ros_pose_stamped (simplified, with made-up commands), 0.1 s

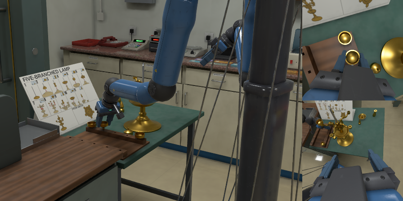R 385 -301 323, 58 40 -71, 56 -83 0, 94. L 590 139 63, 48 -12 -87, -24 -97 0, 40. Base. Camera -761 1186 673, 68 -68 -28, -70 -71 2
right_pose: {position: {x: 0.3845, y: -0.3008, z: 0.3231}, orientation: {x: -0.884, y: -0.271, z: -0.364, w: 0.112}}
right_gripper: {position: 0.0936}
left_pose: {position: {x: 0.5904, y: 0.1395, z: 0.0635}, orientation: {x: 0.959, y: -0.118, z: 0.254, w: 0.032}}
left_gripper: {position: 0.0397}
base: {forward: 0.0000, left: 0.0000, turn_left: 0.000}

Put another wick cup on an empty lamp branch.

right_pose: {position: {x: 0.3840, y: -0.3010, z: 0.3233}, orientation: {x: -0.884, y: -0.271, z: -0.364, w: 0.112}}
left_pose: {position: {x: 0.5904, y: 0.1384, z: 0.0991}, orientation: {x: 0.958, y: -0.119, z: 0.259, w: 0.028}}
left_gripper: {position: 0.0296}
base: {forward: 0.0000, left: -0.0001, turn_left: 0.000}
